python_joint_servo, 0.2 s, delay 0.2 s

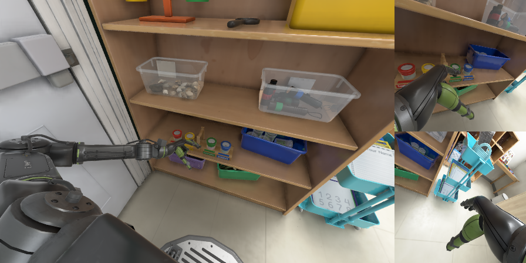R joints -36 58 99 132 94 -115 16, 194 -466 735, 0 0 -100, 99 -14 0, 96, tips 15 -12 123, 21 106 124, 4 106 125, -13 107 122, -28 104 102. L joints 27 77 -62 111 19 -1 107, 446 239 484, 17 -77 -62, -98 -15 -8, 96, tips 15 12 123, 24 -104 125, 6 -106 125, -10 -40 66, -21 -39 60. Torso joints 36. Base. Head 28 43. Camera 92 38 1011, 65 34 -68, 46 -89 0
right.servo_j([-0.625, 1.016, 1.730, 2.300, 1.646, -2.003, 0.275])
right.gripper.move(0.096)
right.move_thumb(0.015, -0.012, 0.123)
right.move_index(0.021, 0.106, 0.124)
right.move_middle(0.004, 0.106, 0.125)
right.move_ring(-0.013, 0.107, 0.122)
right.move_little(-0.028, 0.104, 0.102)
left.servo_j([0.479, 1.336, -1.075, 1.936, 0.331, -0.022, 1.867])
left.gripper.move(0.096)
left.move_thumb(0.015, 0.012, 0.123)
left.move_index(0.024, -0.104, 0.125)
left.move_middle(0.006, -0.106, 0.125)
left.move_ring(-0.010, -0.040, 0.066)
left.move_little(-0.021, -0.039, 0.060)
torso.move(0.036)
base.move(0.000, 0.000, 0.000)
head.move(0.481, 0.746)

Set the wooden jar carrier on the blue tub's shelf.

left.servo_j([0.485, 1.334, -1.084, 1.929, 0.331, -0.014, 1.868])
left.move_thumb(0.015, 0.013, 0.123)
left.move_index(0.024, -0.105, 0.124)
left.move_little(-0.021, -0.039, 0.059)
head.move(0.479, 0.746)
